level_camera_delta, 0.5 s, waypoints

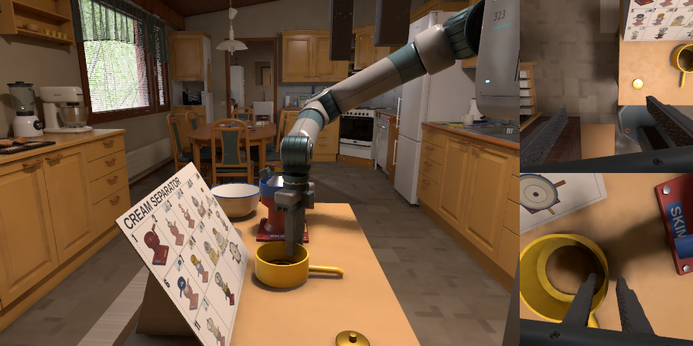R 87 402 812, 0 100 0, 56 0 83, 32. L 99 -45 353, 0 100 0, -6 0 100, 128. Base. Camera 449, 0 24 97, 100 1 0

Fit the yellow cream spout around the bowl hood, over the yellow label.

R500501500500500500468 B500500500
